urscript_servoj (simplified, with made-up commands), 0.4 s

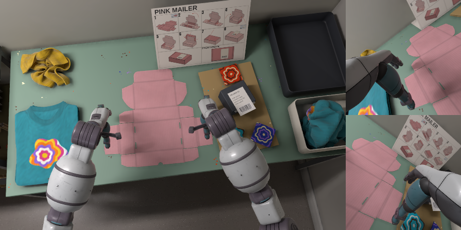R joints 73 23 -32 78 28 -85 25, 898 -204 886, -14 -1 -99, 99 -3 -14, 119, tips 21 -14 152, 30 130 154, 6 130 154. L joints 77 25 -38 75 34 -81 24, 910 204 891, -14 1 -99, -99 3 14, 119, tips 21 14 152, 30 -130 154, 6 -130 154. Torso joints 463. Base. Camera 557 -27 2106, 30 -4 -95, -13 -99 0
right: servoj([1.2781, 0.3975, -0.5614, 1.3588, 0.4888, -1.4804, 0.4355])
right: rq_move(0)
right: set_thumb([0.021, -0.014, 0.152])
right: set_index([0.030, 0.130, 0.154])
right: set_middle([0.006, 0.130, 0.154])
left: servoj([1.3463, 0.4385, -0.6623, 1.3045, 0.6013, -1.4183, 0.4169])
left: rq_move(0)
left: set_thumb([0.021, 0.014, 0.152])
left: set_index([0.030, -0.130, 0.154])
left: set_middle([0.006, -0.130, 0.154])
set_torso([0.463])
set_base([0.000, 0.000, 0.0000])

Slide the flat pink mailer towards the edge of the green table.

right: servoj([1.2576, 0.3920, -0.5650, 1.3368, 0.4777, -1.4431, 0.4319])
right: set_middle([0.006, 0.130, 0.155])
left: servoj([1.3246, 0.4318, -0.6660, 1.2821, 0.5893, -1.3807, 0.4123])
left: set_thumb([0.021, 0.013, 0.152])
set_base([0.000, 0.000, 0.0002])
